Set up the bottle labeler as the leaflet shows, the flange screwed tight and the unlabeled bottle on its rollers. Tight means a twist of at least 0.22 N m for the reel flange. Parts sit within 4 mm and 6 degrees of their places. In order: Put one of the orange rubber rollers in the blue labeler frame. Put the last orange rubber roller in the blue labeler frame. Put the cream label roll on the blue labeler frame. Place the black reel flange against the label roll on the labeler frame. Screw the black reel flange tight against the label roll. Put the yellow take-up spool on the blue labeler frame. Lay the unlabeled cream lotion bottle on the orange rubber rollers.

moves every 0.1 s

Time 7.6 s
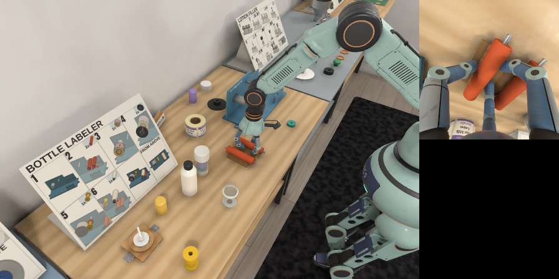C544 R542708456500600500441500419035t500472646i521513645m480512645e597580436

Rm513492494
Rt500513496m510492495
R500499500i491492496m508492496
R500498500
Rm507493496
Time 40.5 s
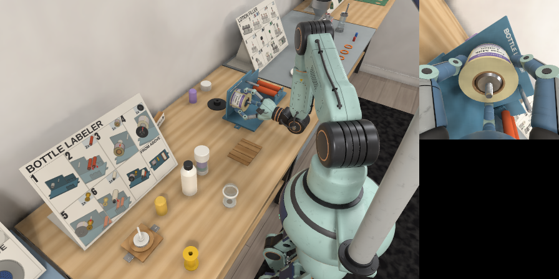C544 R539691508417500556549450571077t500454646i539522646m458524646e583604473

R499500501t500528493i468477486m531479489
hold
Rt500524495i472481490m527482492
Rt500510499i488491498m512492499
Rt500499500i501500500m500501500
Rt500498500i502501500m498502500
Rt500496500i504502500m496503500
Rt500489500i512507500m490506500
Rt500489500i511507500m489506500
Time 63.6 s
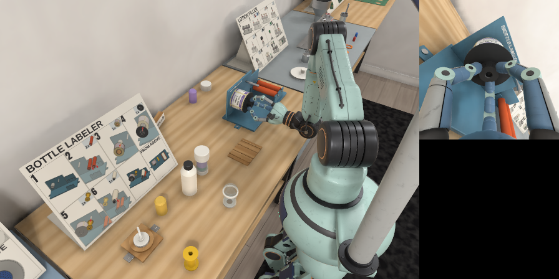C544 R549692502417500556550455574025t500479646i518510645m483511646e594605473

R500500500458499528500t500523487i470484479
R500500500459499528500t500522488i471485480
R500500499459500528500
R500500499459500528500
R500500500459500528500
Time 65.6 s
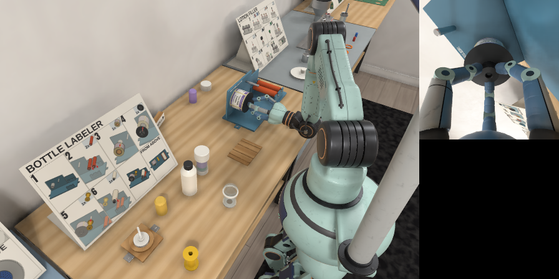C544 R549692502417500556451550429024t500480645i517510645m483511645e594605473

R502500498502500498500t500506497i492496496m508494496
R502500498517500489500t500499500i501500500m499501500
R502500498533500478500t500497500i503501500m498502500
R502500499540500473500t500496500i504502500m497503500
R501500499543500471500t500490500i509505500m491506500
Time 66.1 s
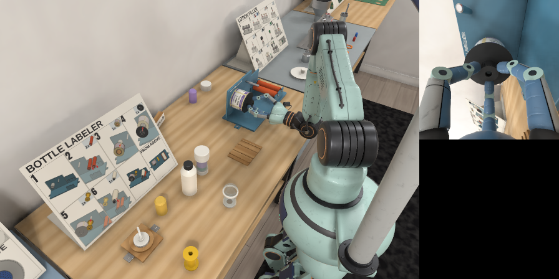C544 R549692501417500556475590464033t500475645i521512645m479513646e594605473

R499500500542500472500t500491501i509505501m491505501
R499500500541500472500t500494501i506504501m494503501
R500500500542500471500
R500500500542500472500
R500500500542500472500
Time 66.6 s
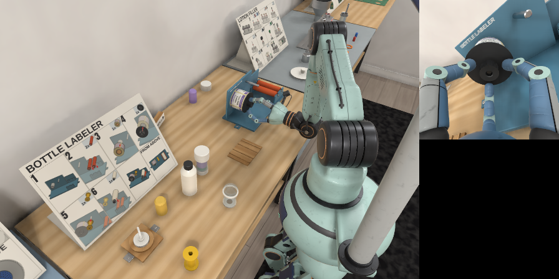C544 R549692501417500556527588539049t500467646i528516646m472517647e594605473

R500500500542500472500
R500500500542500472500
R500500500542500472500
R500500500542501472500
R500500500542501472500
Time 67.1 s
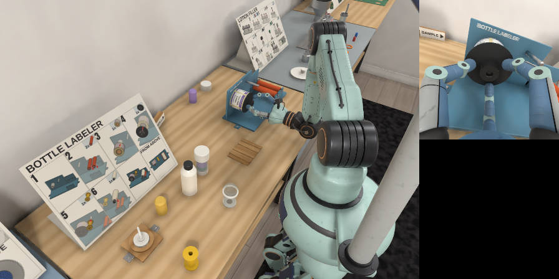C544 R549692501418500557556512582049t500467646i528516646m472517647e594605473

R500500500542500471500
R500500500541500472500m501499500
R500500500542500472500t500505499i495497499m507496498
R500500500541500472500t500504500i497498500m504497500
R499500501541500472500t500504500i497498500m504497500
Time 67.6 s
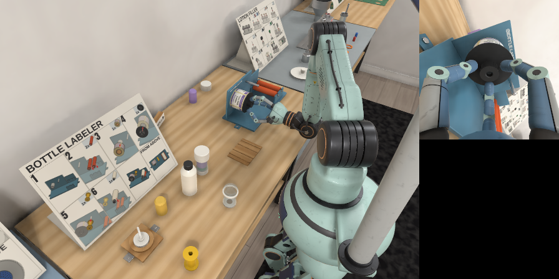C544 R549692501417500556538427556041t500471646i525515646m476514646e594605473

R499500501538500474500t500509501i493496501m507496501
R499500501523500484500t500511500i491495500m506497500
R499500501503500498500t500505500i492495500
R499500500482500512500t500502500m501500500
R500500500466500523500t500509496i489494495m512493494
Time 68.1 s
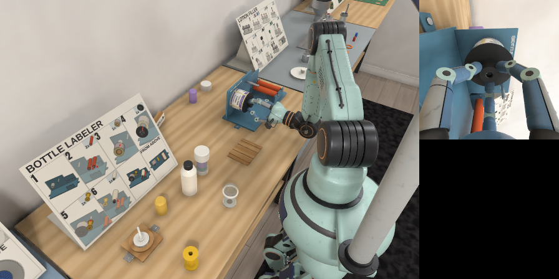C544 R549692501417500556533419549029t500478647i519510647m481512647e594605473

R500500500460500527500t500518492i480490489m521486488
R500500501458500528500t500519491i478489487m523485486
R500500500458500528500t500519490i476489485m523484485
R500500500459500528500t500521489i474488484m525483484
R500500500459500528500i474487483m526483483
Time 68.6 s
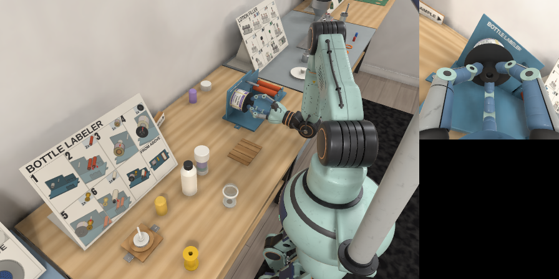C544 R548692502417500556556499583025t500480646i518510646m482511646e593605473

R500501500459500528500t500521489i474487483m526483482
R500501500458500529500
R500501500458500528500i473487483
R500501500459500528500
R500501500459500528500t500522488i473487482m526482482
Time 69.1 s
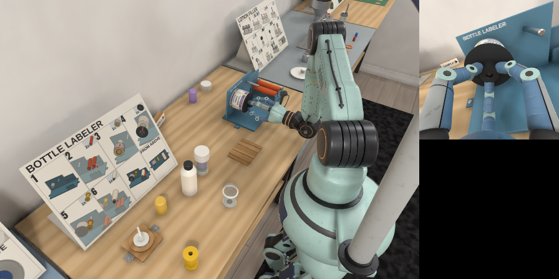C544 R548692502418500557533581549025t500480646i518510646m482511646e593605473

R500501500458499528500
R500501500459499528500
R500501499459500528500
R500500499459500527500
R500500499459499527500t500524487i472487482m528483481
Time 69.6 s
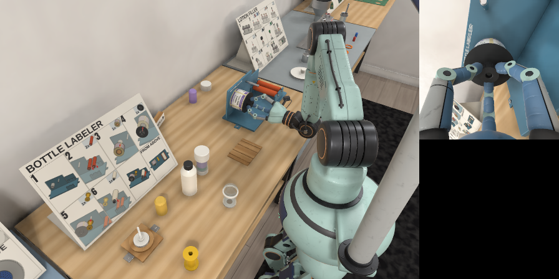C544 R548692502417500556482595474025t500480646i517510646m482510646e593605473

R500500499459500527500
R500500499459500527500
R500500499461500526500
R500500499476500516500
hold
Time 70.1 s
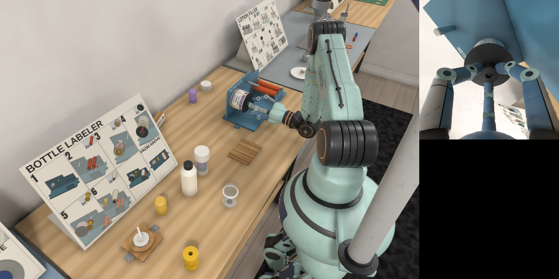C544 R548692502417500557451550429025t500480646i517510646m482510646e593605473

R500500499499500501500
hold
Rt500518491i479489488m522486487
R501500498t500506498i492496497m508495497
R502500498503500498500t500499500i501500500m499500500
R502500498517500488500t500497500i502502500m498502500
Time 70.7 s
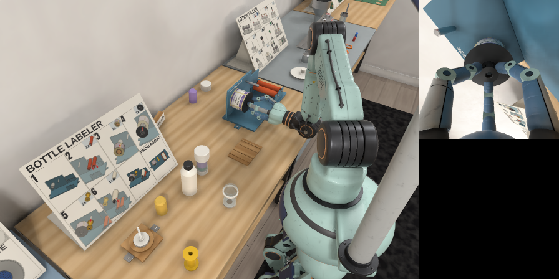C544 R549692502418500557451551429027t500478647i518511646m480510647e594605473

R501499498533500478500t500496499i504502499m496503499
R501499499540500473500t500489500i510506500m491507500
R500500500542500471500t500490500i511506500m492505500
R500501500542500471500t500494500i508504500
R500500500542500472500i502501500
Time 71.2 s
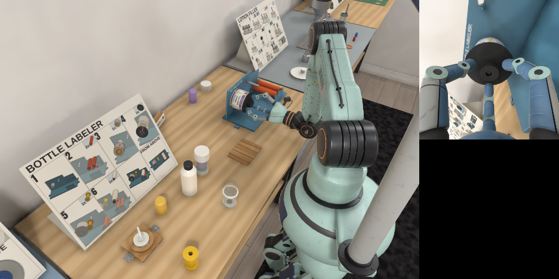C544 R549692501417500556491599486050t500467647i529517646m472516646e594605473

R500500500541500472500
R500500500541500472500
R500500500541500473500
R500500500543500472500
R500500500542500472500
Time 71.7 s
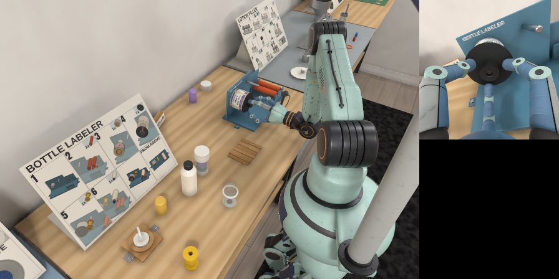C544 R549692501417500556539571558050t500467646i529517646m471516646e594605473

R500500500542500471500
R500500500541500472500
R500500500542500472500
R500500500542500471500
R500500500542501471500
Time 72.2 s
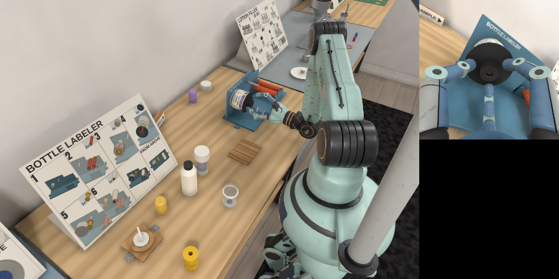C544 R549692501417500556555484582050t500467646i529517646m471516646e594605473

R500500500542500472500t500505499i493496498m507496498
R499500500542500472500t500504500i497498500m504498500
R499500501542500472500t500504501i497498501
R499500501539500474500t500508501i494496501m507496501
R499500501522500485500t500511500i491495500m509495500
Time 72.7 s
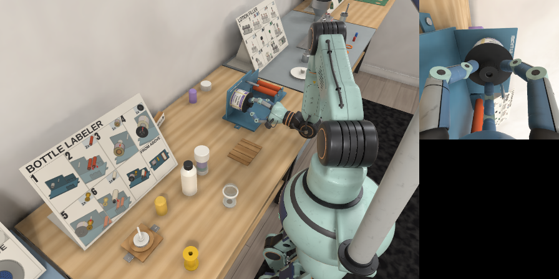C544 R549692502417500556526411538039t500473647i524514647m476514646e594605473

R499500500503500498500t500505498i494496498m506497498
R500500500482500512500t500513494i484491492m516491492
R500500500466500522500t500521489i475486484m526485484
R500500500459500527500t500525486i470484479m529481479
R500500500458500528500t500524487i471485480
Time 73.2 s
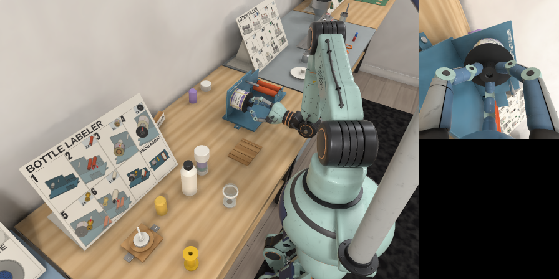C544 R548692502417500556544439566025t500480645i518509645m483511645e593605473

R501500500459500528500m528481480
R501500500458500529500
R501500500458500529500
R501500499459500528500
R500500500459500528500
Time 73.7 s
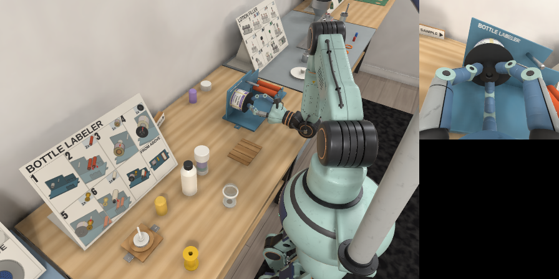C544 R548692502417500556554528579024t500480645i518509645m483511645e593605473

R500500500458500528500
R501500499459500528500
R501500499459500528500
R501500500458499528500i470486480m527480480
R501500499458499528500
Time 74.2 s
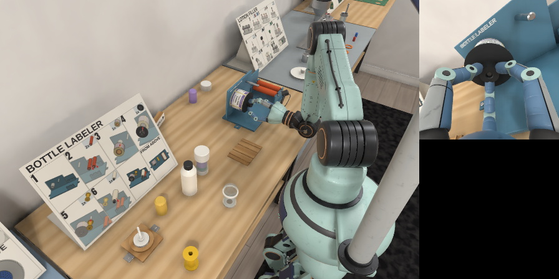C544 R548692502417500556519594528024t500480645i518509645m483511645e593605473

R500500499459500528500
R500500499458500528500
R500500499459500528500
R500500499459500528500
R500500499459500528500
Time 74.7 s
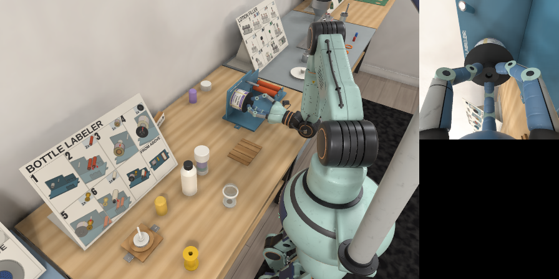C544 R548692502417500556468583454024t500480645i518510645m482511645e593605473

R500500499461500526500
R500500499476500516500
R500500499491500506500
hold
hold
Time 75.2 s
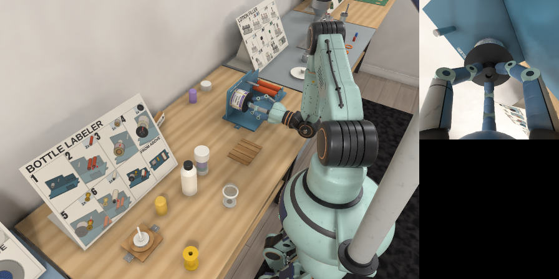C544 R548692502418500557451550428024t500480645i517510645m482510645e593605473

R501500498t500518491i477489487m521485486
R502500498503499498500t500506497i492496496m508494496
R502500498518500488500t500499500i501500500m499500500
R502499498534500477500t500497500i503502500m498502500
R501499498542500472500t500496500i504502500m497503500
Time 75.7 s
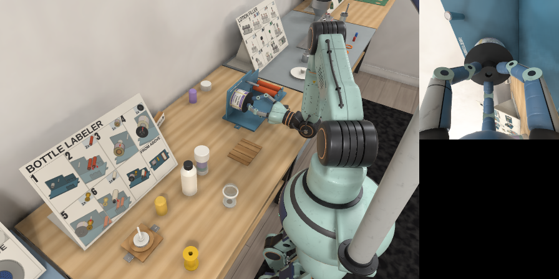C544 R549692502417500556466580450030t500477646i520512646m480511646e594605473

R501500499543500471500t500490500i509505500m492506500
R500500500544500470500i510505501m492505501
R500500500543500471500t500494501i507503501
R500500500542500472500i503501501
R500500500543500471500m500500501
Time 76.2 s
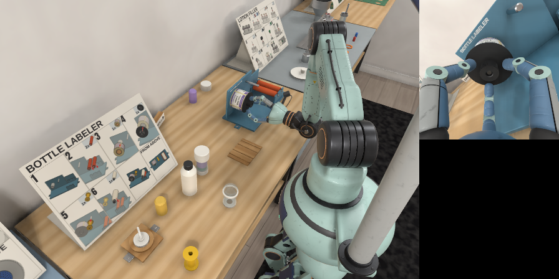C544 R549692501417500556519594528050t500467647i529516646m472516647e594605473

R500500500543500471500t500505498i494497498m507496498
R499500500542500472500t500505500i496498500m504498500
R499500501543500471500i496498500m504498500
R499500501539500474500t500508501i493496501m507496501
R499500501523500485500t500511500i490495500m510494500
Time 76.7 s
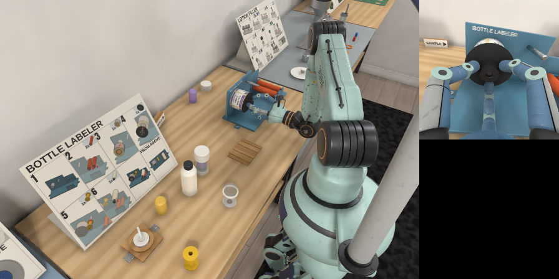C544 R548692502417500556553532578033t500476647i522513647m479512647e594605473

R499500501507500496500t500512500i490494500m511494500
Rt500509500i490494500m503498500
Rt500509495i489493494m513492493
R499500501499500500500t500519489i477487485m525485483
Rt500526483i469482475m534480474
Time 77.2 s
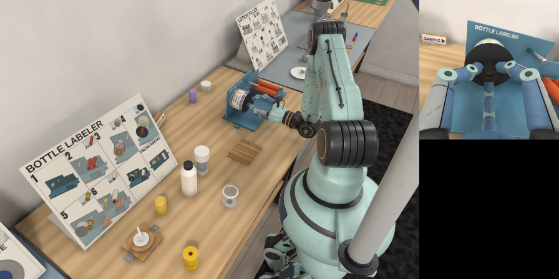C544 R548692502417500556553531579025t500480647i518510647m482510647e593605473

R500500500498500501500t500521488i475486483m527485482
R500500500489500508500t500518490i478488486m524486485
R500500500479500514500t500518491
R501500500475500517500m523485485
R501500500475500517500
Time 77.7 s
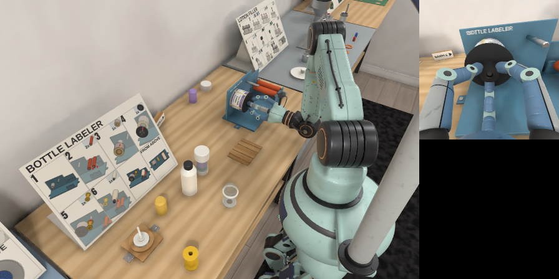C544 R548692502417500556544563564025t500480646i519510646m483511647e593605473

R500500500476500516500t500519490i475487485m524484484
R500500500477500516500t500518491i477488486m523485485
R501500500478500515500
R501500500478500515500i477489486
R500500500478500515500t500520490i475489485m523484484
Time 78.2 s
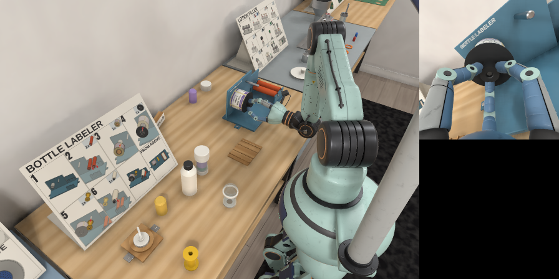C544 R548692502417500556520593530025t500480646i519509646m483511647e593605473

R500500500478500515500t500522488i472487482m526482481
R501500500478500515500t500524487i468486479m528480479
R501500500479500514500t500525485i466487477m528478477
R501500501483500511500i465489477m526476478
R502500501489500507500i463491478m524475479
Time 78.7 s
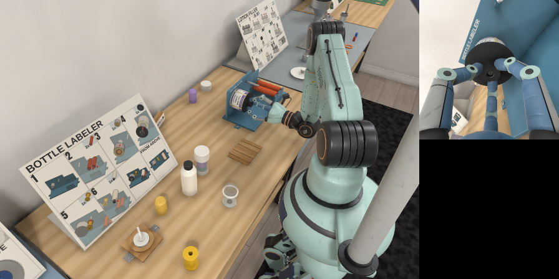C544 R548691502417500556497600495025t500481646i522505646m488515645e593605473

R501500500503500498500t500525486i462493477m522473479
hold
Ri461493477m521471479
hold
R501500500499500501500
Rt500518491i471495485m520481485
R503501501t500505498i491499497m505493497
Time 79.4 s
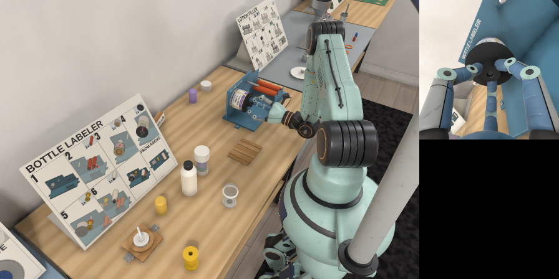C544 R548691502417500556499600500025t500481646i522506646m487514646e593605473

R504501501502500498500t500499500i501501500m499500500
R504501501518501487500t500497500i503502500m497501500
R503500501530501479500t500505498i490501497m504491497
R501500501521500486500t500516493i477493490m519484489
R499500501505500497500t500525487i468486481m531480479
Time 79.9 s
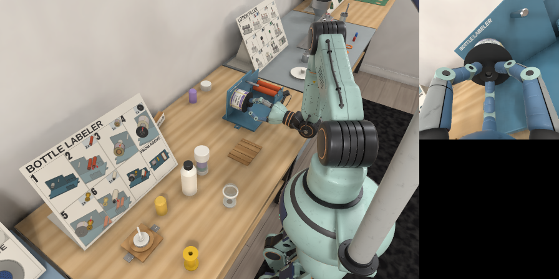C544 R549692502418500557519594528025t500479646i518508645m482512647e594605473

Rt500524488i473486483m532483479
R499500500499500500500t500520490i478488487m528486483
Rt500522489i475486484m531484480
Rt500524487i472484481m533482476
R499500500499500501500t500525486i471484480m535482475
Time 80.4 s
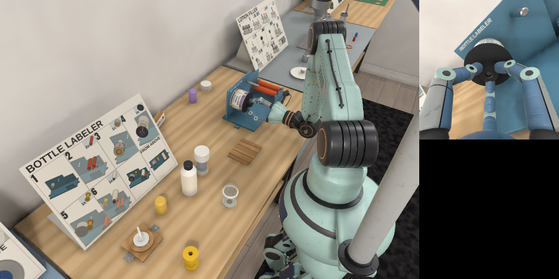C544 R549692502418501557519595527024t500480646i518508645m483512646e593605473

R499500500496500503500
R500500500492500505500
R500500501490500507500i470484480
R500500501490500507500
R500500501490500507500
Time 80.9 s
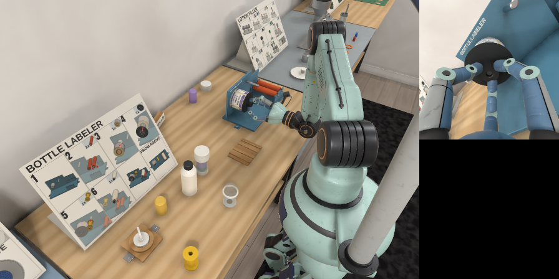C544 R548692502417500556508599511025t500480646i520505645m487515646e593605473

R500500501490500507500i468487479m530480476
R500500502490500507500
R501500502489500507500i466490479m527478477
R501500502489500507500
R501501502489500507500i464492480m524476479
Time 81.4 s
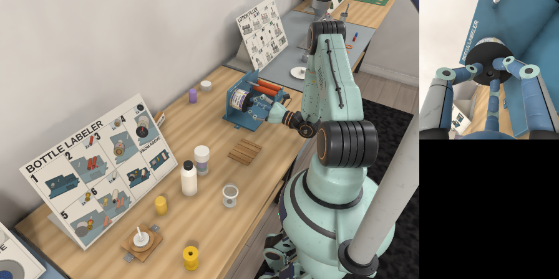C544 R548691502417500556495599492025t500480645i522502645m491518645e593605473

R501501502489500507500
R501501501489500507500i465495480m524473478
R501500500489500507500
R500501500489500507500i466498481m523471478
R500501500489500507500i465499481m522469478
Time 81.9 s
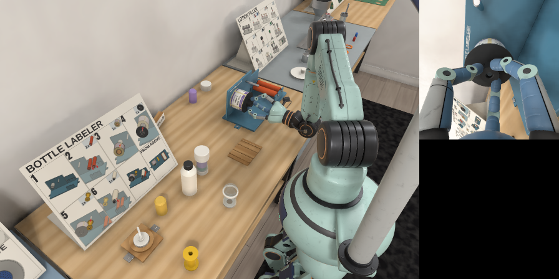C544 R548691502417500556481594472024t500481645i520499644m492520645e593605473

R501501500490500507500t500524487i465501482m521467478
hold
R500501499497500501500i465504482m519465477
Rm518464477
Ri465505482m518463477
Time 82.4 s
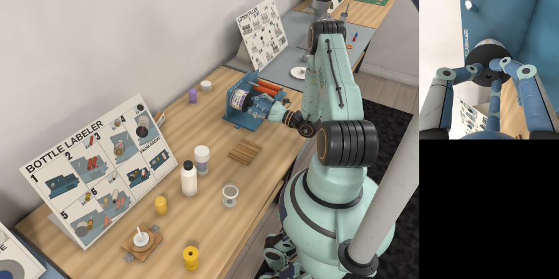C544 R548691502417500556477591466024t500481645i519498644m492520644e593605473

R500500500500500500500i465506483m518462477
Ri465507483m517461477
hold
Rt501524487i464509483m517459476
Rt501520490i469503485m519466478
Rt500508497i490499496m510487494
R500501499500500500500t500499500i501500500m499500500
R498501501505500497500t500497500i502502500m497501500
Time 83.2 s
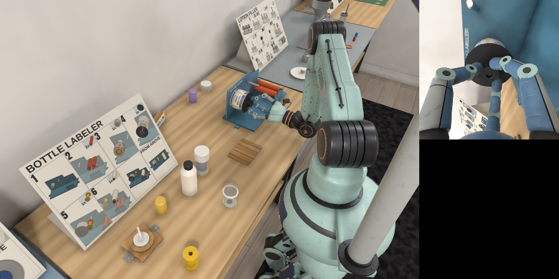C544 R548692502417500556478592468027t500479646i521498644m492521645e593605473

R495501503510500493500t500496499i503504500m495502500
R493500504513500490500t500484500i514512501m481506501
R493500504515500490500t500471500i525526501m468507501
R494500504515500490500t500462501i529528502m461511501
R491500505514500490500t500461499i530527501m458515500
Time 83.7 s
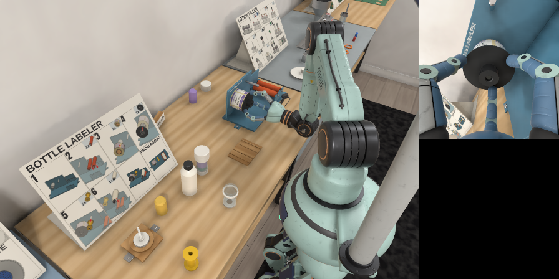C544 R547691503418501557496600493079t500445646i540521645m467525645e591605473

R491500505509500494500t500476499i528522499m460516498
R491501505t500495500i514511499m461515497
Rt500505501i500501500m459515495
Ri494496501m481507497
Rm509496503
